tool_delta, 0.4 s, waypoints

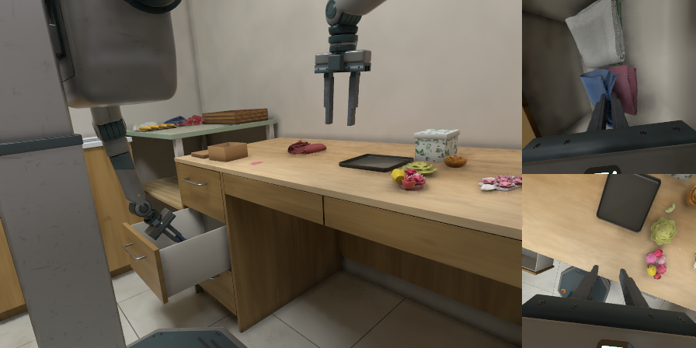R 201 69 823, -5 100 7, 77 8 -63, 50. L -405 587 1290, 46 80 37, -62 59 -51, 11. Base. Camera 962, -2 23 97, 100 9 0

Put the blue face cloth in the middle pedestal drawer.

R500500500500500500500 L500515503490500500498 B500500500
